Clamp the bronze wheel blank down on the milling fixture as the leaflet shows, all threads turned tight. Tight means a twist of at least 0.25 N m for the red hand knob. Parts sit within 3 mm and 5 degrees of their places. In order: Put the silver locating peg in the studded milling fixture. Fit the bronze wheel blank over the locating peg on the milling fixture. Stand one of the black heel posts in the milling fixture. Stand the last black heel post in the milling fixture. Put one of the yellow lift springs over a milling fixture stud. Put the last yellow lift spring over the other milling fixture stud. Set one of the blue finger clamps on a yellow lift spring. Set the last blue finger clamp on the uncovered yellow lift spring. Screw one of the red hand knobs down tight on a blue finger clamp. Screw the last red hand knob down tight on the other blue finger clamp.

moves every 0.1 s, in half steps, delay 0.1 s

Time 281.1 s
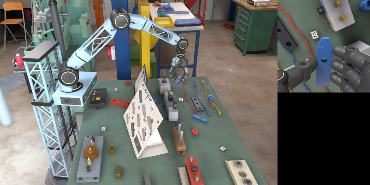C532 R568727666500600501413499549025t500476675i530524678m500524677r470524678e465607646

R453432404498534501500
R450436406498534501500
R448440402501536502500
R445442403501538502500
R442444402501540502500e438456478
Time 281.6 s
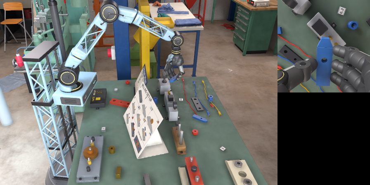C532 R554711640500600501434499575025t500476675i530524678m500524677r470524678e451594637

R438448404498540501500
R436452404498540501500
R434456403498542501500
R431460402501542502500
R430464404501544502500
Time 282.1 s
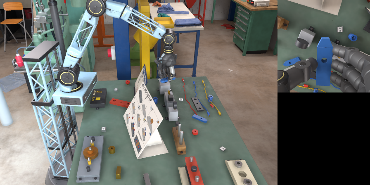C532 R540701618500600500462500592025t500476675i530524678m500524677r470524678e435584632

R427468403500544500500
R426472404498546501500
R424476405498546501500
R424480405501546502500
R420486406501544502500
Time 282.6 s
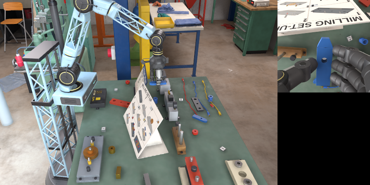C532 R519694592500600501504499600025t500476675i530524678m500524677r470524678e420578627

R417490405500546500500
R418494407498546501500
R419500409498546501500
R417504409501544502500
R415510410501544502500
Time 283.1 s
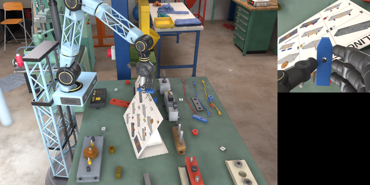C532 R499695569500600501542499591025t500476675i530524678m500524677r470524678e410575623

R415512410500542500500e482496492
R418518411498542501500
R418522413498540501500
R416530412499540503500
R416534412500538500500
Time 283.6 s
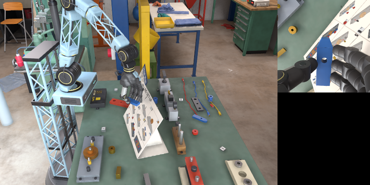C532 R480700549501600500569499572025t500476675i530524678m500524677r470524678e407574620

R417538416500538500500
R420540419500536500500
R420546419498536501500
R421552421498534501500
R422554423498532501500
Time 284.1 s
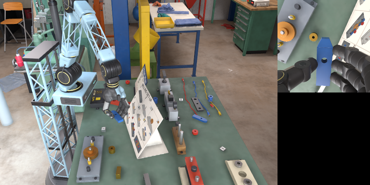C532 R460711528501600501588499547025t500476675i530524678m500524677r470524678e412577612

R426558423500532500500
R429564424500530500500
R431568425500530500500
R432570427498528501500
R435574430498528501500e543542426
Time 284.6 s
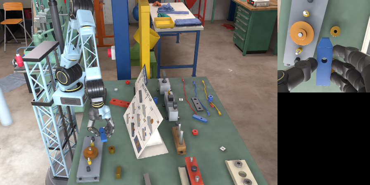C532 R440730507501600501598499520025t500476675i530524678m500524677r470524678e423584595

R441576434498526501500e540546425
R449574442498524501500e532546426
R466562460498518501500e522538440
R481548477499510498500e514528458
R495526491497504499500e507514480
